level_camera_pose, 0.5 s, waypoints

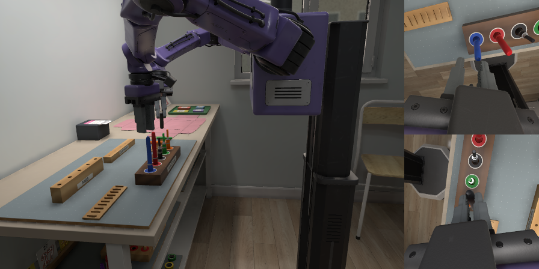R -151 206 1033, 8 90 -42, -98 0 -19, 11. L -167 199 818, 0 100 0, 51 0 86, 24. Base. Camera 1183, -1 26 96, 100 3 0
R462551508508590458402500481011 L458550455500600500551500586024 B500500500

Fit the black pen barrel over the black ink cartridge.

R464548489477565427405500530000
